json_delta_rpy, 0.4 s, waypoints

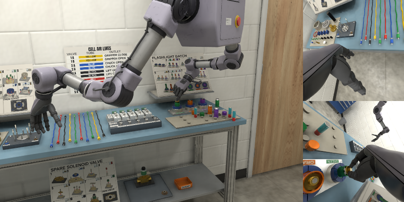R 400 -389 957, 39 19 -90, -20 97 12, 3, tips 15 33 124, 21 57 126, 5 44 67, -12 41 60, -27 39 54. L 491 451 1021, -37 -5 -93, -93 -7 37, 96, tips 15 12 123, 26 -105 124, 5 -106 125, -16 -106 122, -40 -102 103. Base. Camera -441 945 1402, 60 -75 -28, -79 -61 -3

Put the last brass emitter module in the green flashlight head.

{"right": {"position": {"x": -0.4, "y": -0.4, "z": -5.7}, "rotation": {"roll": 0.5, "pitch": -0.3, "yaw": 0.0}, "grip": 0.00, "thumb": {"thumb_x": 1.6, "thumb_y": 4.9, "thumb_z": -1.3}, "index": {"index_x": 0.0, "index_y": -5.3, "index_z": -1.8}, "middle": {"middle_x": 0.0, "middle_y": 0.1, "middle_z": -0.2}, "ring": {"ring_x": -0.2, "ring_y": 0.5, "ring_z": -0.3}, "little": {"little_x": -0.2, "little_y": -0.1, "little_z": -0.4}}, "left": {"position": {"x": 0.1, "y": 0.0, "z": 0.1}}, "base": {"forward": 0.0, "left": 0.1, "turn_left": 0.0}}
